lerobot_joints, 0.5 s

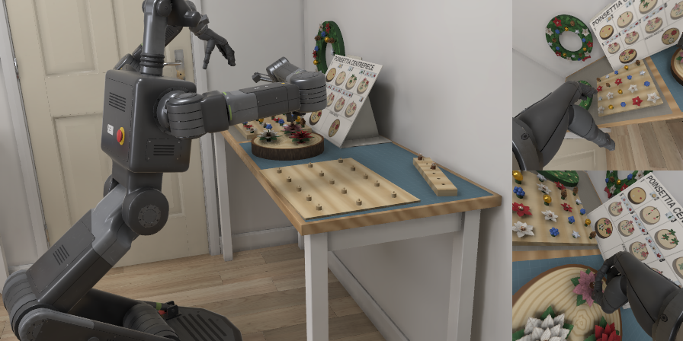R joints 106 14 -88 88 65 -68 51, 577 65 79, 2 1 -100, 88 47 2, 0, tips 17 40 104, 20 50 106, 7 45 63, -10 43 56, -22 42 51. L joints 116 73 -62 102 85 -98 28, 476 395 264, 0 0 -100, -100 0 0, 96, tips 15 12 123, 21 -106 124, 4 -106 125, -13 -107 122, -28 -104 102. Torso joints 159. Base. Camera -470 -1451 501, 48 82 -30, 85 -52 -5
{"right_j1.pos": 105.8, "right_j2.pos": 14.5, "right_j3.pos": -87.7, "right_j4.pos": 88.4, "right_j5.pos": 65.4, "right_j6.pos": -67.6, "right_j7.pos": 51.3, "right_grip.pos": 0, "right_thumb_x.pos": 17.2, "right_thumb_y.pos": 40.4, "right_thumb_z.pos": 104.4, "right_index_x.pos": 20.0, "right_index_y.pos": 50.3, "right_index_z.pos": 105.6, "right_middle_x.pos": 6.7, "right_middle_y.pos": 44.7, "right_middle_z.pos": 63.0, "right_ring_x.pos": -9.9, "right_ring_y.pos": 42.8, "right_ring_z.pos": 55.9, "right_little_x.pos": -21.9, "right_little_y.pos": 42.3, "right_little_z.pos": 51.2, "left_j1.pos": 116.1, "left_j2.pos": 72.7, "left_j3.pos": -62.4, "left_j4.pos": 102.4, "left_j5.pos": 85.0, "left_j6.pos": -97.5, "left_j7.pos": 27.8, "left_grip.pos": 100, "left_thumb_x.pos": 15.1, "left_thumb_y.pos": 12.0, "left_thumb_z.pos": 123.1, "left_index_x.pos": 21.1, "left_index_y.pos": -105.7, "left_index_z.pos": 124.2, "left_middle_x.pos": 4.0, "left_middle_y.pos": -106.2, "left_middle_z.pos": 125.3, "left_ring_x.pos": -12.5, "left_ring_y.pos": -106.9, "left_ring_z.pos": 121.5, "left_little_x.pos": -28.1, "left_little_y.pos": -104.4, "left_little_z.pos": 102.2, "t1.pos": 159.2, "forward.pos": 0.0, "left.pos": 0.0, "turn_left.pos": 0.0}

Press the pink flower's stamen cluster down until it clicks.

{"right_j1.pos": 107.4, "right_j2.pos": 14.4, "right_j3.pos": -87.8, "right_j4.pos": 88.4, "right_j5.pos": 67.3, "right_j6.pos": -68.7, "right_j7.pos": 50.8, "right_grip.pos": 0, "right_thumb_x.pos": 19.8, "right_thumb_y.pos": 55.8, "right_thumb_z.pos": 96.2, "right_index_x.pos": 22.0, "right_index_y.pos": 36.4, "right_index_z.pos": 97.5, "right_middle_x.pos": 6.7, "right_middle_y.pos": 44.5, "right_middle_z.pos": 63.1, "right_ring_x.pos": -10.0, "right_ring_y.pos": 43.3, "right_ring_z.pos": 55.7, "right_little_x.pos": -21.5, "right_little_y.pos": 42.3, "right_little_z.pos": 51.1, "left_j1.pos": 116.5, "left_j2.pos": 72.6, "left_j3.pos": -62.2, "left_j4.pos": 102.3, "left_j5.pos": 85.1, "left_j6.pos": -97.9, "left_j7.pos": 27.9, "left_grip.pos": 100, "left_thumb_x.pos": 15.1, "left_thumb_y.pos": 12.0, "left_thumb_z.pos": 123.1, "left_index_x.pos": 21.1, "left_index_y.pos": -105.7, "left_index_z.pos": 124.2, "left_middle_x.pos": 4.0, "left_middle_y.pos": -106.2, "left_middle_z.pos": 125.3, "left_ring_x.pos": -12.5, "left_ring_y.pos": -106.9, "left_ring_z.pos": 121.5, "left_little_x.pos": -28.1, "left_little_y.pos": -104.4, "left_little_z.pos": 102.2, "t1.pos": 157.9, "forward.pos": -0.1, "left.pos": 0.1, "turn_left.pos": 0.0}
